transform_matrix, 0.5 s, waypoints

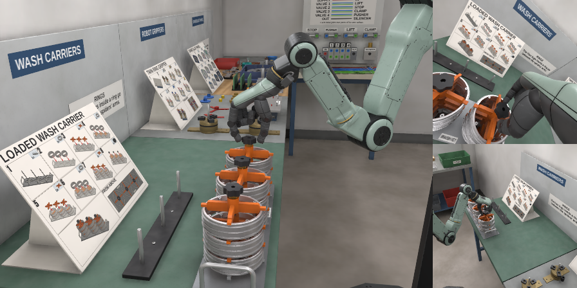R 529 187 192, 0 0 -100, 98 -19 0, 25, tips 12 25 148, 20 85 150, 8 53 79, -14 50 70. Base. Camera 449 1183 543, 16 -92 -35, -99 -16 -2
matrix: 0.193 0.981 -0.001 0.529 0.981 -0.193 0.000 0.187 0.000 -0.001 -1.000 0.192; gripper: 0.025; thumb: 0.012 0.025 0.148; index: 0.020 0.085 0.150; middle: 0.008 0.053 0.079; ring: -0.014 0.050 0.070
base: 0.000 0.000 0.000

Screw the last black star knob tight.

matrix: 0.193 0.981 -0.001 0.529 0.981 -0.193 0.000 0.188 0.000 -0.001 -1.000 0.209; gripper: 0.034; thumb: 0.019 0.020 0.149; index: 0.019 0.093 0.150; middle: 0.008 0.053 0.089; ring: -0.014 0.048 0.079
base: 0.000 0.000 0.001
